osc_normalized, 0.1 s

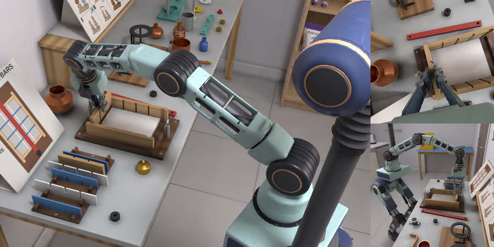R 727 -26 852, 11 -33 -94, -94 -35 1, 11. Base. Camera -145 747 1807, 41 -62 -67, -80 -60 6

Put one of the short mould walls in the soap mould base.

[0.000, 0.000, -0.015, 0.000, 0.000, 0.000, 1.00, 0.000, 0.000, 0.000]
